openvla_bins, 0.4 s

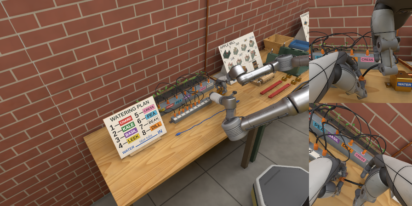R 511 -96 1517, 12 79 60, -55 -45 70, 19, tips 16 26 122, 17 76 124, 7 47 79, -11 43 71. L 476 -38 1543, 24 17 96, 82 49 -29, 1, tips 18 -38 122, 20 -63 123, 7 -48 68, -11 -46 60. Base. Camera 1003, -12 -79 -60

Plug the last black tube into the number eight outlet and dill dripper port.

128 118 121 128 128 128 45 128 129 128 128 128 128 128 128 128 128 128 128 128 128 128 128 128 128 0 128 128 128 128 128 128 128 128 128 128 128 128 128 128 128
